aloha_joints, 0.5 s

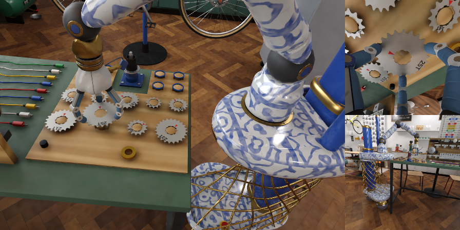R joints -19 38 -27 91 20 55 -112, 566 -3 932, 1 1 -100, -11 99 0, 84, tips 0 -49 146, 45 25 147, -43 25 147. Torso joints 531. Base. Camera 460 484 1401, -15 -69 -71, -99 13 8
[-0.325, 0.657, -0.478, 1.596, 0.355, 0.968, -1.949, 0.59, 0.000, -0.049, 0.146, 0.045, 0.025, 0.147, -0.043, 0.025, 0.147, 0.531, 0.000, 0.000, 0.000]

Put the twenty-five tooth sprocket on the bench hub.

[-0.228, 0.522, -0.588, 1.637, 0.327, 1.080, -1.964, 0.49, 0.000, -0.039, 0.145, 0.032, 0.018, 0.145, -0.031, 0.018, 0.146, 0.531, 0.000, 0.000, 0.000]
